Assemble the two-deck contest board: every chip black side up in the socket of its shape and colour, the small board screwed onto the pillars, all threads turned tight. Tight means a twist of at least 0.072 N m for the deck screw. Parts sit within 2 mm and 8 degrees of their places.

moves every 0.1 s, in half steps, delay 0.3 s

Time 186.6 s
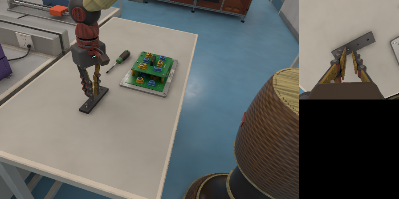C541 R463626388502600500569499573017e545491377

R503496501
hold
hold
R504496502
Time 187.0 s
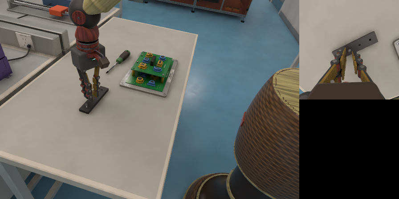C541 R463627387501600500569500573017e545492376

R505494504
hold
hold
hold
R501506502
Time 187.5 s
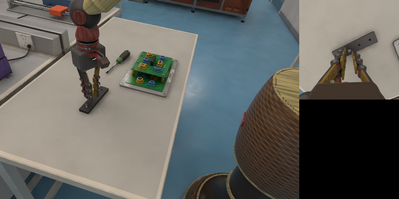C541 R463626388500600500569500573017e546491377

R503514501499500498500
R503514501
R503508501
hold
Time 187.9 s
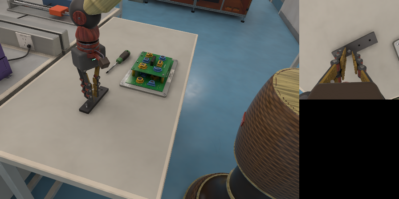C541 R463628388501600500569500573017e545493377

hold
hold
hold
R503496501500500500490
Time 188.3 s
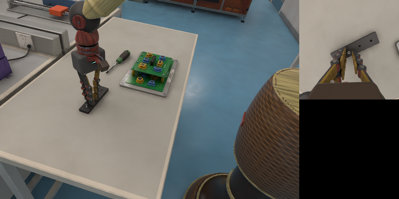C541 R463630388501600499569499573017e544494377

hold
hold
R503496501
hold
R503496501501500502497
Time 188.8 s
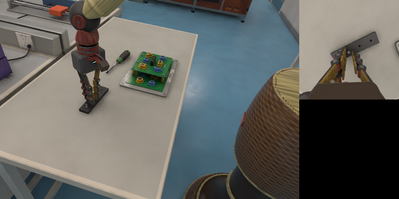C541 R463630388501600500569499573011e544494377

hold
hold
R503494501
R504476502
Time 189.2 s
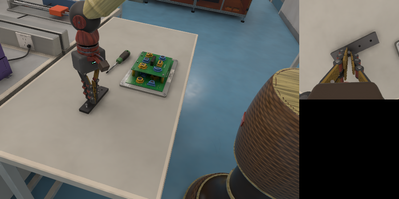C541 R463630388501600500569499573008e544494377

R509454506500496500500
R531436530500482500500
R558432558500464500500
R574444576499444498500
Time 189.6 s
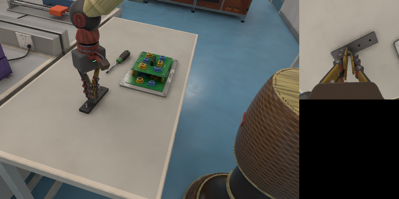C541 R463625388501600500568499573008e546490377

R576458580499430498500
R578472579499422498500
R578476579500420500500
R579480580502420499500
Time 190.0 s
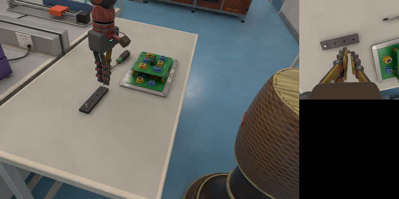C541 R477614402500600500537500593008e556478384

R580482582502420499500
R580484582502420499500
R580488582501422497500
R580490579501422497500
